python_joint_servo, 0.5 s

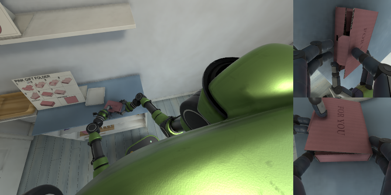R joints -5 1 73 66 -82 6, 511 0 21, 56 64 -53, 76 -65 3, 86, tips 0 -51 145, 12 53 146, -12 53 147. L joints -3 -12 95 76 -40 95, 508 81 48, 42 -39 -82, 60 -56 58, 32, tips 0 25 146, 12 -24 146, -12 -24 147. Torso joints 707. Base. Camera 87 -32 893, 40 -23 -89, -51 -86 0
right.servo_j([-0.091, 0.010, 1.276, 1.155, -1.427, 0.107])
right.gripper.move(0.086)
right.move_thumb(0.000, -0.051, 0.145)
right.move_index(0.012, 0.053, 0.146)
right.move_middle(-0.012, 0.053, 0.147)
left.servo_j([-0.046, -0.216, 1.650, 1.332, -0.699, 1.665])
left.gripper.move(0.032)
left.move_thumb(0.000, 0.025, 0.146)
left.move_index(0.012, -0.024, 0.146)
left.move_middle(-0.012, -0.024, 0.147)
torso.move(0.707)
base.move(0.000, 0.000, 0.000)

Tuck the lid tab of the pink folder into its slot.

right.servo_j([-0.091, 0.011, 1.274, 1.156, -1.428, 0.106])
right.gripper.move(0.071)
right.move_thumb(0.000, -0.030, 0.145)
right.move_index(0.012, 0.037, 0.146)
right.move_middle(-0.012, 0.030, 0.146)
left.servo_j([-0.111, -0.187, 1.655, 1.129, -0.659, 1.866])
left.gripper.move(0.020)
left.move_thumb(0.000, 0.019, 0.143)
left.move_index(0.012, -0.018, 0.146)
left.move_middle(-0.012, -0.018, 0.145)
